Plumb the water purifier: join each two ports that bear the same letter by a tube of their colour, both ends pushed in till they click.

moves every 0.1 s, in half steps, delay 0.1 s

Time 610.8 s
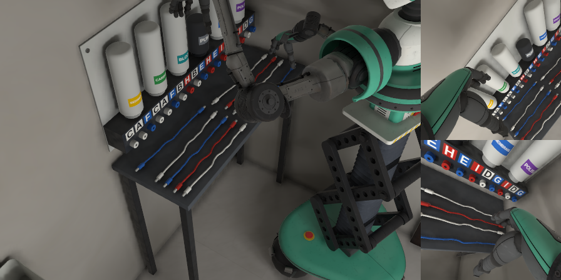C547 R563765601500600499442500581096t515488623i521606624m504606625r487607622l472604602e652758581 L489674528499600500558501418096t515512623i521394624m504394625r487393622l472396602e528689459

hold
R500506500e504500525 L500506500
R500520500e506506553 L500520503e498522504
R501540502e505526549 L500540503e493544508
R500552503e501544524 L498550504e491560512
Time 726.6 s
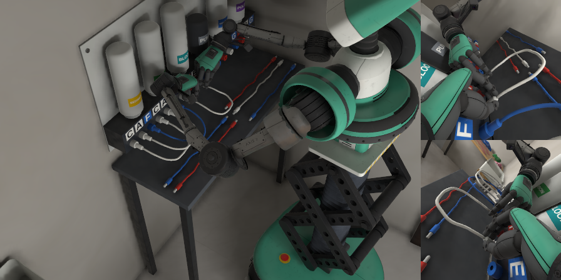C547 R491777582476597490448479417006t515535625i525556625m506558626r490542557l478542551e594746594 L478776563501597524443521421007t516464624i524443626m507441626r490457557l478458551e503748464

R500500500505506509500t500494500i500507500m500506499 L502502499508492507500t499507500i500494499m500495499r500501507
R505502496509514518500i499505500m500504500 L505502496515486516500i500496500m500497500
R511502494515524532500t500498500i499502500m500501500r500500502l500500502 L512502493524476527500t500502500r500500502l500500503
R517504489519530544500i499500500e595564507 L515500490533468535500l500500501
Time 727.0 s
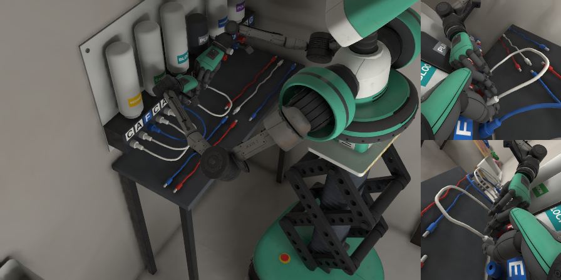C547 R491777582470595495445478419019t515530624i524564625m506564625r490540565l479539559e597750595 L477776563495596529446522419019t515470624i524436625m506436625r490460565l479461559e505749460

R520504487523532548500t500501500 L519502488538464539500i500501500
R517506486522534551500t500501500 L517504489539464540500
R513508485522534551500 L518506494540464542500
R511510489521532550500 L516506495539466540500
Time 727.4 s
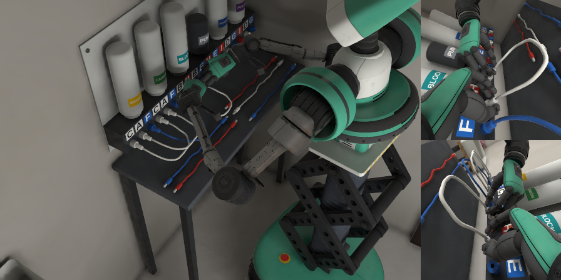C547 R493777581443580517436470429019t515530624i523564625m506564625r490540566l479539560e616762594 L479776561463581545459530414019t515471624i523436625m506436625r490460566l479461560e514751442

R510506490519526541500 L515504496532472534500
R507504492513520530500 L509504495523478526500
R503502498508512517500 L503504498511486514500
R500502500
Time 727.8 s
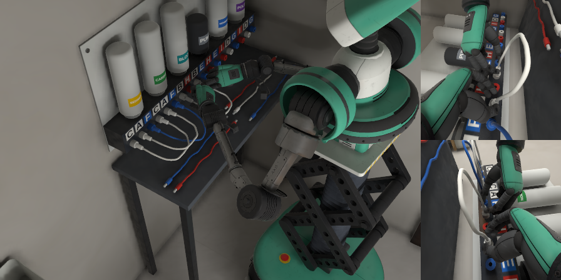C547 R495778579428558538434459437019t515530624i523564625m506564625r490540566l479539560e627773581 L481776561437558551468541414019t515471624i523437625m506436625r490460566l478461560e531763437

hold
hold
hold
R500498500t500504500i500495500m500496500 L499500498501502502500t500496500i500503500m500504500
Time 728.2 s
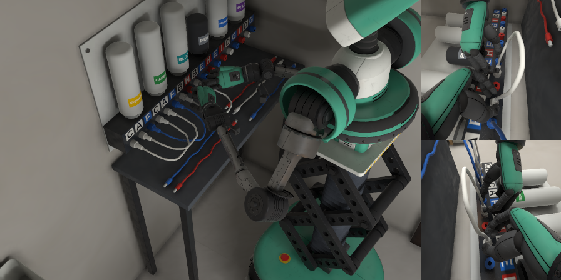C547 R495778579427556540434458438019t515530624i523564625m506564625r490540566l479539560e628774579 L481777560434556550469541414019t515471624i523437625m506436625r490460566l478461560e535765438

R501496502 L499502498
Rt500504500i500495500m500496500 Lt500496500i500504500m500504500
R500498500t500504500i500495500m500496500 Lt500497500i500504500m500504500
Rt500504500i500495500m500496500 L500500500t500497500i500504500m500504500
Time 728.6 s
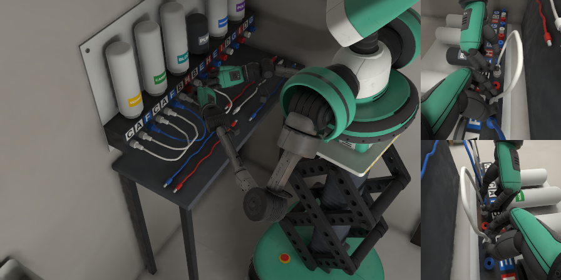C547 R495778579427556540434459438011t515534624i523559625m506560625r490540566l479539560e628774579 L481777560434555551468541415012t515467624i524440625m506440625r490460566l478461560e534764437

Rt500504500i500495500m500496500 Lt500497500i500504500m500504500
R500500500500498500500t500504500i500494500m500495500 Lt500497500i500504500m500505500
Rt500505500i500494500m500501500 Lt500496500i500504500m500499500
Rt500506500i500493499m500501500 Lt500495500i500504500
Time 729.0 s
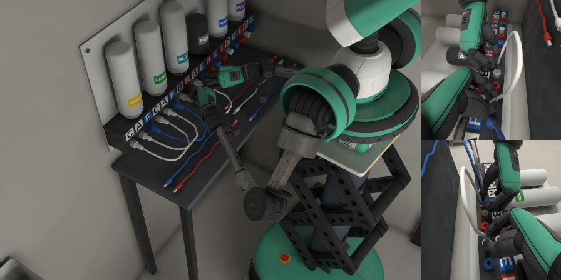C547 R495777579427556540434458437004t515536625i524554626m506557626r490540566l479539560e628774579 L481777560434555551468541415006t515465624i524445625m506443626r490460566l478461560e534764437

R498500501t500510497i499494498m499495498l500500499 Lt500494500i500504500m500499499
R495500504t500512496i498493498m499492498r500500498 L494498505t499494500i500505500
R489502509t500513495i497492497l500501498 L489498509t499498499i500506499
R482504516t500511497i498493498r500501498 L477500513t500486495i498507497m500505498r500500499l500500499
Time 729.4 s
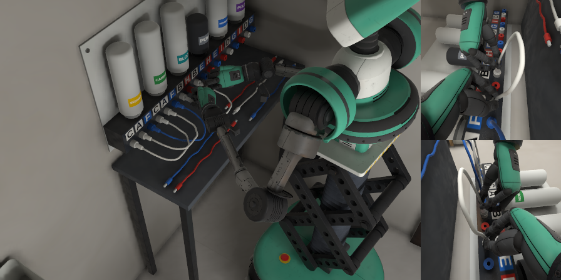C547 R495777579427556540434459437001t516537625i525552626m506555625r490540566l479539559e627773580 L481777560435555551468541415004t516464626i524447626m506442625r490460566l478461560e534764437

R474506525 L468502517t503464483i495516492m499514493r500500497l501499498
R471506531 L461504518t505452473i493521489m498520489l501500497
R469508535r500500499 L455504520t505458478i495521490m499515492r500500497l501500497
R472510535 L451508515t505463482i498519491m499513493r500500497
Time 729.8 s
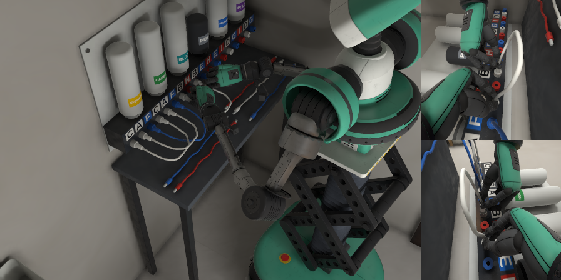C547 R493777581427556539435458437000t517537625i525551626m505553625r490541564l478540558e625772582 L480776561435556552468542415002t514463625i521447626m506445624r490460564l479461558e531763438

R473510537 L454510513t502469486i496517493m500501500r500500497l500500498
R466510532t498510497 L456510519t501474490i497514495m501495504r500499498l500499498
R464510526503504500500 L460508524t501480493i498513496m501493505
R474508518 L471508518t500485496i499510497m501492505l500499500
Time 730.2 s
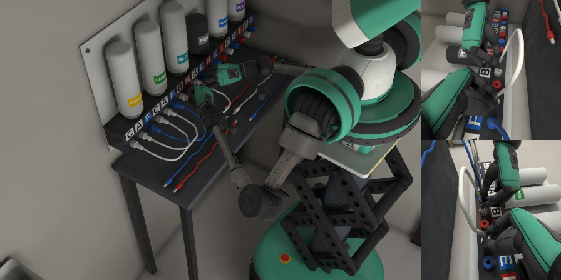C547 R493777581427556538435458437000t518539625i526554627m505549624r490541563l478540558e624771584 L479776562436556552468542415000t516461625i523446626m505456619r490460561l479461555e528762439

R485508514 L479508509t499487497i498508498m500494503r500500501l500500501
R487508513 L479508509t499487496r500500502l500500502
L479508509
hold
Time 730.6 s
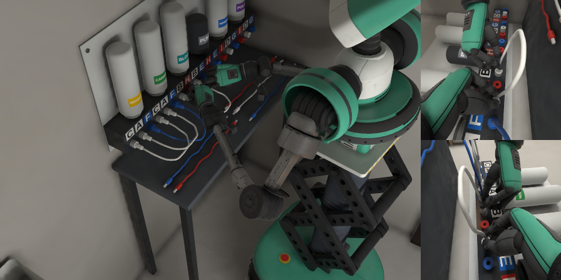C547 R493777581427556540434459437000t517538625i526553627m505549624r490541563l478540558e625772582 L479776562435556552468542415000t517462626i526446627m506448624r490459561l479460556e530763439

Lr500500501
hold
R488502514t498508497i497493498m501502500 L482502509t498489497i497507498m500499500l500501501
R493498511t498501498i499501499m501508501r500500501 L488494504t498498498i499500499m501494501r500500502l500500501e512510506
R501488504499504498500t498493499i500508499m501514502r500500502l500500501 L506482501500492497500t498507499i499492499m501489501l500501502e538528513
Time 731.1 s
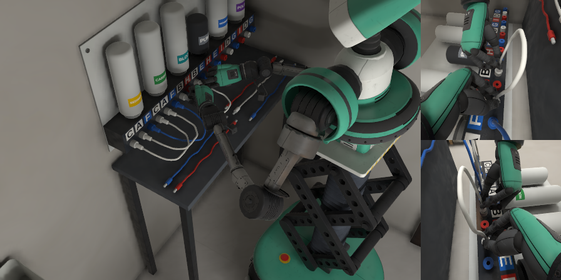C547 R493777581427556540434459437000t517538625i526553627m506550624r490541563l478540558e625772582 L479776561435556552468542415000t518462626i526446627m506447624r490459563l478460557e530763438

R516476500492512496500t499491499i499513499m500515502 L529468498500484490500t498510499i499488499m500489501r500500502l500500502e571548529
R538472506483524491500t499491500i499514499m500511501r500500502e515522450 L558466500498476481500t498510499i499485499e605564553
R565478518473538485500i498508499m500504500l501499501e528518458 L584476503495470474500i499493499r500501501l501500501e636566579
R585484543468546482500i499502499e536510482 L595484512495466471500t500502500m500499500e633552589
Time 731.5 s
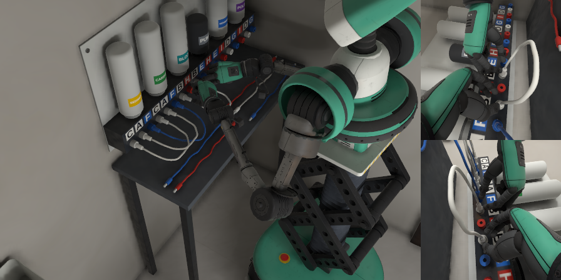C547 R496774582432561542428458445020t515530624i525564626m506565625r490541565l478540559e626775576 L484772561435561545479543412020t515471624i524436626m506435625r490459565l478461559e543771444

R596492567467550480500e545502505 L598490522494464469500e603530579
R598502583467548480500i500499500e545500513 L593500531495466471500e569516565
R594508591468546479500 L584508536496468472500e550508557
R591518597470544481500 L577520536496470475500e536506553
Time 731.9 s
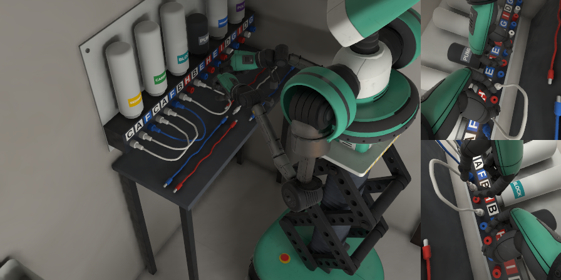C547 R515773593455578544411460481023t515528624i524566625m506566625r490540566l479539560e635776575 L504771564440575528509541409023t515473624i524434625m506434625r490460566l479461560e564779459

R589524601471542482500 L570530537496472475500e523502548
R587530605471540482500 L562542538496472475500e509502544
R585530606471540482500 L555544538496472475500e499500544
R582534608471542482500 L548548539496472475500e489500547
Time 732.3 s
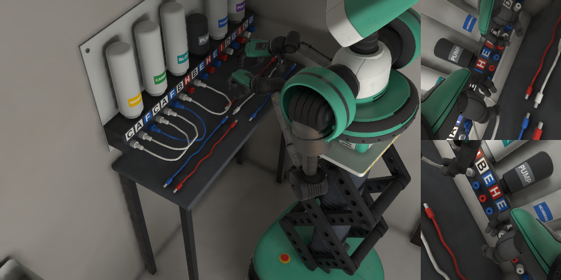C547 R534778613478590536406471515023t515528624i523566625m506566625r490540566l479539560e641776576 L518777571450586515534535413023t515473624i524434625m506434625r490460566l479461560e570779469

R576536610472542481500 L536552540496472475500e481500550
R572538611472540481500 L521558537495470474500e474498551
R570540613474536483500 L508562529495468471500e469496547
R565546606480528488500 L487558528495466468500e461492551
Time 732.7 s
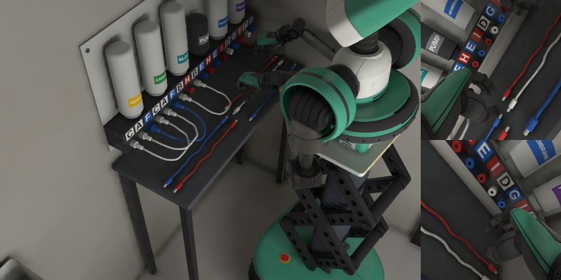C547 R550786634498598520411489545023t515528624i523566625m506566625r490540566l479539560e641774580 L527788578464593503556525421023t515473624i524434625m506434625r490460566l479461560e567779478

R559554591489516493500 L463552531496462465500e452488563
R543556565 L447536536497466470500e442482566
R525550539 L444522536497476477500e434478555
R511534517 L455510527497486487500e443482534
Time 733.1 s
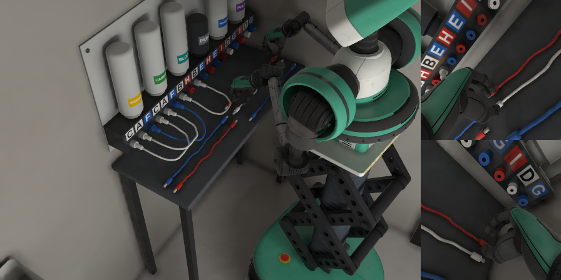C547 R562796652506599510418499557023t515528624i523566625m506566625r490540566l479539560e643772585 L522799585486599494578507437023t515473624i524434625m506434625r490460566l479461560e558777490

R502516503 Le468490515
L496500501
hold
hold
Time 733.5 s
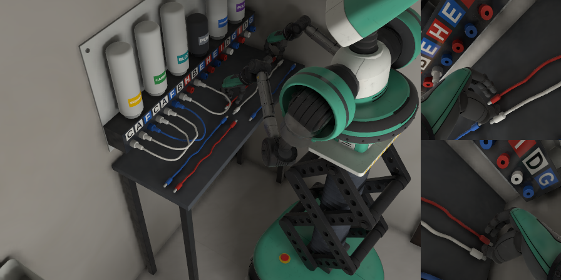C547 R563801655506599511418499557023t515528624i523566625m506566625r490540566l479539560e644772584 L516800588492599492582502442023t515473624i524434625m506434625r490460566l479461560e550774495

R494506505 L492504506
R487512510502500499500 L483510511e481494505
R489516509 L485514510e474494500
R494520505 L492518503e478496494
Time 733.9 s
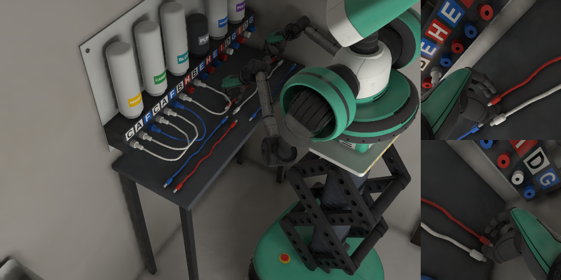C547 R562802655506599511418498557023t515528624i523566625m506566625r490540566l479539560e643772585 L515801589492599492582502442023t515473624i524434625m506434625r490460566l479461560e549774496

R498520501 L498520501e484498492
R500518500 L500520500e484498492
R502514499 L500516500e484498492
R500510500 L500508500e485498494
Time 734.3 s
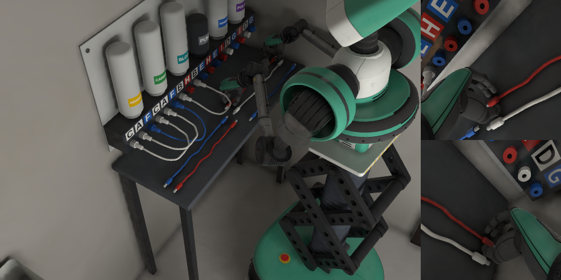C547 R562806656506599511418499557023t515528624i523566625m506566625r490540566l479539560e642772585 L514805589492599492582502442023t515473624i524434625m506434625r490460566l479461560e545773495

L500504500e489498496
hold
hold
Rt500502500i500498500m500498500 Lt500496500i500502500m500502500
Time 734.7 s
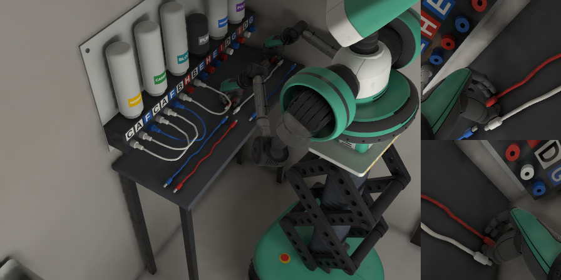C547 R562807656506599512418498557023t515528624i523566625m506566625r490540566l479539560e642772584 L514806589492599492582502442023t515473624i524434625m506434625r490460566l479461560e542773494

Rt500504500i500496500m500495500 Lt500494500i500504500m500505500
Rt500504500 Li500504500e489498496
Rt500504500i500495500m500495500 Lt500494500i500505500m500505500
R500502500t500504500i500495500m500495500 Lt500494500i500505500m500505500
Rt500504500i500495500m500495500 Lt500494500i500505500m500505500
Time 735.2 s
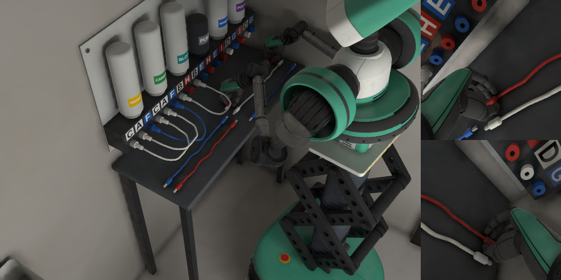C547 R562807656506599512418498557015t515532624i524562625m506561625r490540566l479539560e642772584 L514806589492599493581502442014t515468625i524438625m506439625r490460566l479461560e541772494

Rt500502500i500495500m500495500 Li500505500m501500500
Rt500499500i500494500m500500499 Lt500498499i500505500m500499500
Ri500494500 Lt501496499i500502500m500502499
Rt500502500i500496500m500498500 Lt501487496i499504498m499506498r500500499l500500499
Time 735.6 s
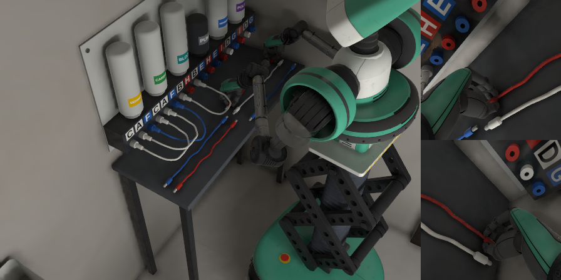C547 R562807656506599512418498557010t515532625i524557626m507558626r490540566l479539560e642772584 L514806589492599493581502442009t514467625i524443626m507440626r490460566l479461560e541772494

Rt501511497i499496498m499494499r500500499l500500499 Lt502479493i498507497m499510496r500500497l500500497
Rt502519494i498493496m499491497r500500497l500500498 Lt503474490i498510496m499512495
R502502499t503524491i497489494m499488494l501500497 L499500498r500500497l501500497
R502492499r500500497 L499490498r500500497l501499498e492496499
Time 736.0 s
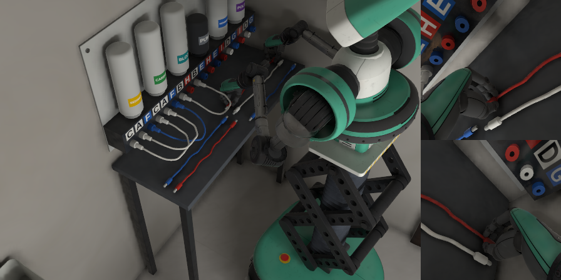C547 R562807656506599512418498557007t515534624i524555626m506557626r490540565l479539559e642772584 L514806590492599493581502442006t514464625i524444625m506442626r490460563l479461557e541772494

R500476500i498489496r500500497l501501497 L499476498r500500497l501499498e480492500
R500450500r500500497 L500452500r500500497l500500498e464484506
R500434500r500500497l500500498 L500436500e463482508
R500436500t502522492m499489495r500500497l500500498 L500436500r500499497l500500498e474484513
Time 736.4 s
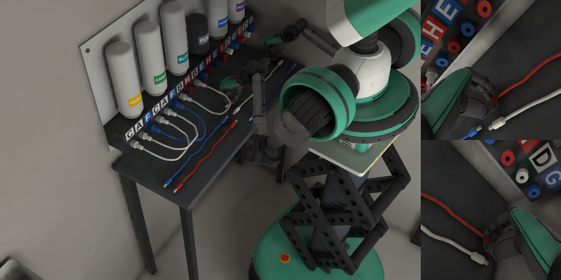C547 R562803656506599511418499557006t515535624i524555625m506556625r490540561l480540555e642772585 L514802589492599492581502442006t515464625i525443626m506442626r491460560l479460554e537771494

R498450501 L501450502
R500472500 L500474500
Rr500501498l500501498 L500488500r499499499l500499499
hold
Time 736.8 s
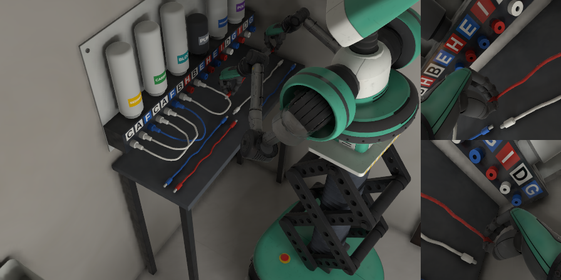C547 R562793656506599512418498557006t515535624i524555626m506556626r491540559l479540553e641771588 L514791589492599493582502442006t515464625i525443626m506442626r491459557l479460553e534768497

hold
Rr499501499l500501499 Lr500499499l500499499
R498496501500494500500 L500498500500506500500
R496492501502482499500 L498492501503516500500e482496486
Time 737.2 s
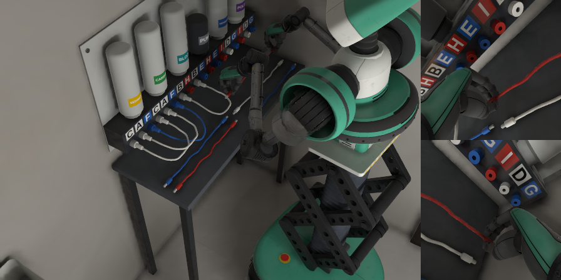C547 R562792656506599511418499557006t515535624i524555626m506556626r490541557l479541551e641771588 L514791589492599492581502442006t515464625i525443626m506442626r490458556l478459551e534769497

R490484497500468497500r500502499 L494484502506530501500e458488472
R483478491502454496500 L490478500507544502500e446482461
R472474484501444494500 L487474500507554502500
R467472477501440494500 L487472500507558502500
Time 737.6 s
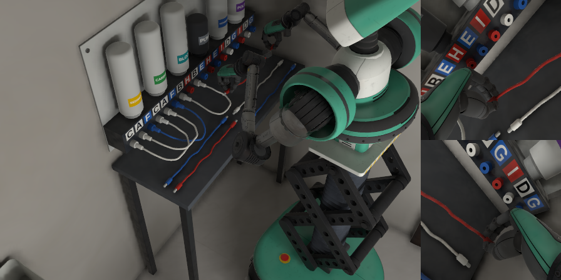C547 R559789655505599514406500535006t515535624i524555626m506556626r490543556l478541551e641768592 L513788590489599498566505425006t515464625i525443626m506442626r490458556l478458551e527767492

R465472474501440494500 L491472505508558501500
R466472473502440496500 L495472509508558501500
R469472473502442496500 L500472516508558501500
R474470477501442494500 L506470521508558501500
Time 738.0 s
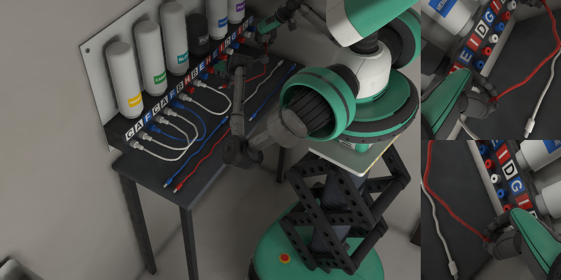C547 R552784650503599517400504493006t515535624i524555626m506556626r490543556l478541551e638763599 L511782592489599507530510405006t515464625i525443626m506442626r490458556l478458551e519763485

R477470477501440494500 L514470527508558501500
R481468479501440494500 L519470534508556501500
R482474484501440494500 L523472546510556503500
R481478492501440494500 L527478557508558504500
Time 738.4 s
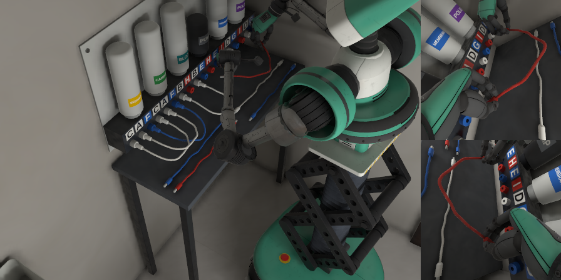C547 R547778646499598518412508454006t515535624i524555626m506556626r490543556l478541551e632756605 L514777598492598516491515402006t515464625i525443626m506442626r490458556l478458551e514758485

R476486498501442494500 L526488569507558502500
R470494503501442494500 L522496577507558502500
R471504505502450496500 L515502572508550501500
R474508503500464497500 L511508553506536501500
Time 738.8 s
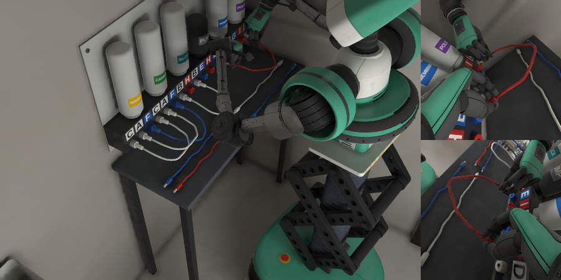C547 R542776645496598518438511422006t515535624i524555626m506556626r490543556l478541551e621748610 L519774612498597523453519414006t515464625i525443626m506442626r490458556l478458551e513752499

R484508500502480499500 L505508529503520500500
R492502496502490499500
L500500500503502500500
hold
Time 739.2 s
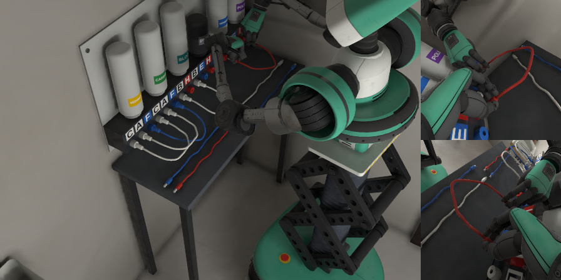C547 R539777646494598518449512415006t515535624i524555626m506556626r490543556l478541551e615743611 L520776618501597524442520421006t515464625i525443626m506442626r490458556l478458551e515748508

L500500500
hold
Re492508493
Re482514484
Re473518475
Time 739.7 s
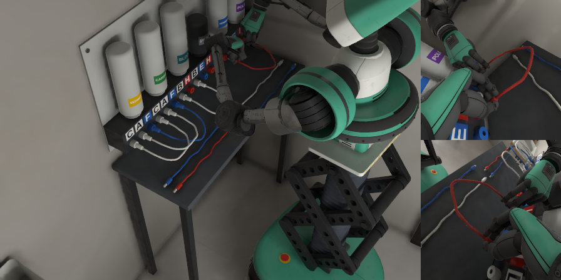C547 R539777646494598518449513415006t515535624i524555626m506556626r490543556l478541551e614743611 L520776618501597525442521421006t515464625i525443626m506442626r490458556l478458551e515748507

Re469516473
Re468514472
Re469512473
R500500500
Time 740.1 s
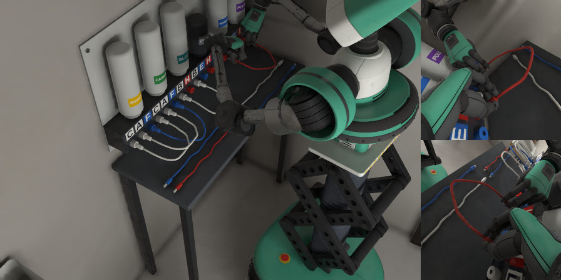C547 R539777646494598518449512415006t515535624i524555626m506556626r490543556l478541551e609747606 L520776618501597525442521421006t515464625i525443626m506442626r490458556l478458551e515748507

hold
hold
hold
R498500501500498500500 L496502501500498503500
R494502502500496500500 L491502502501498504500
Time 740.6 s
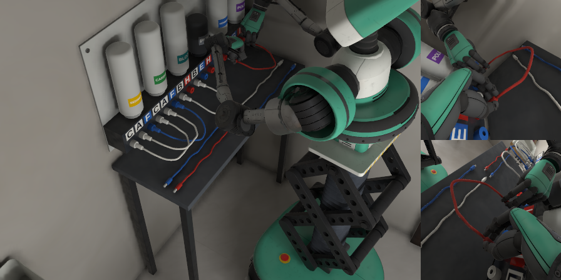C547 R539777646494598518449512415006t515535624i524555626m506556626r490543556l478541551e606747604 L520776618501597525442521421006t515464625i525443626m506442626r490458556l478458551e515748507

R491502505500496500500e499486508 L488502504
R489502506e500486510 L489500506
R491498507e499486508 L491500507
R492500506 L492500506
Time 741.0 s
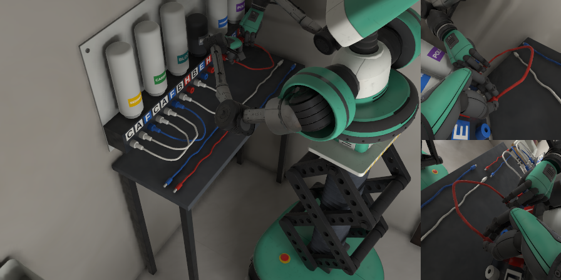C547 R537777647494598518451513414006t515535624i524555626m506556626r490543556l478541551e606745605 L518776619499597526443520421006t515464625i525443626m506442626r490458556l478458551e515748508

hold
hold
hold
R498500501
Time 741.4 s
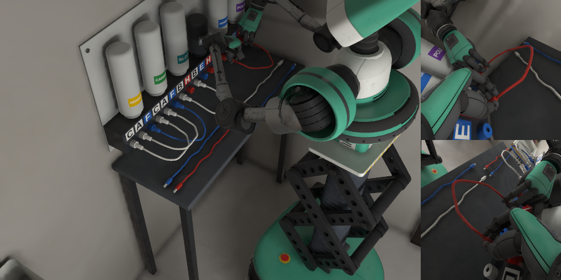C547 R537777647494598518451512414006t515535624i524555626m506556626r490543556l478541551e605743606 L517776619499597526443520421006t515463624i525443626m506442626r490458556l478458551e515747509

hold
R497500502 L496500501
hold
R494500505 L491500502
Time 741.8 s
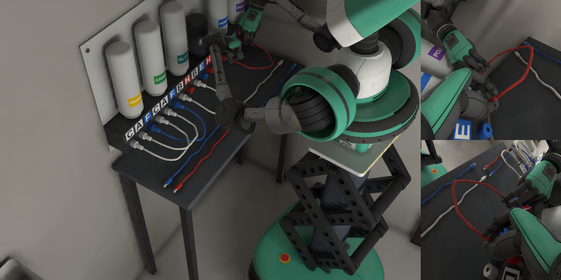C547 R536777647494598517451512414006t515535624i524555626m506556626r490543556l478541551e605743606 L517776619499597526442520421006t515463624i525443626m506442626r490458556l478458551e515747509

R492502506 L488500501
R491502507 L487500503
R489500509501500502500 L484502502
R487500510 L484502505
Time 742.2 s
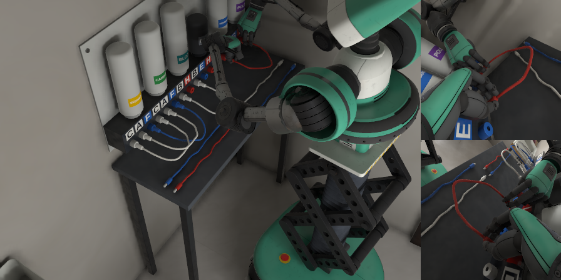C547 R536778648494598517451512414006t516535624i525556626m506556626r490543556l478541551e604742606 L516776619499597525442520421006t515463624i525443626m506441626r490458556l478458551e515747509

R485500507 L486502508
L489502509
R491500505 L488502504
R497500505 L491500502
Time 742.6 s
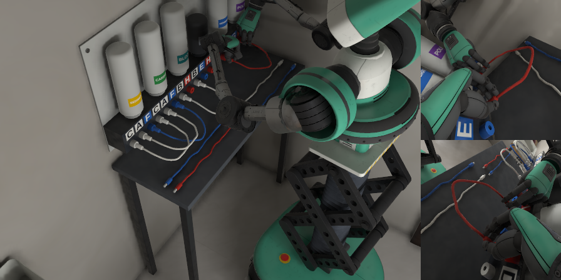C547 R535777648494598518451512414006t516535624i525556626m506556626r490543556l478541551e603741606 L515776620499597525442520421006t515463624i525443626m506441626r490458556l478458551e516746510

R500502500 L497500500
R502502499 L501502502
hold
hold
